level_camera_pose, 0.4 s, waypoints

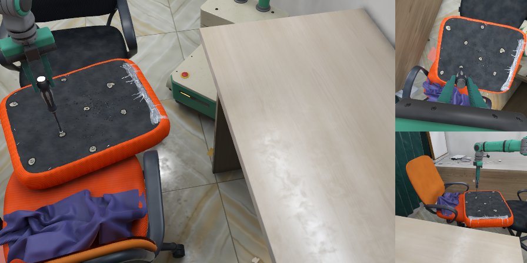R -441 814 797, -2 100 -3, 87 3 50, 35. Camera 1684, 1 79 61, 100 -1 0
R390703449498600497587503550035

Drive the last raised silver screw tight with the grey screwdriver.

R390702450498600497510503599026
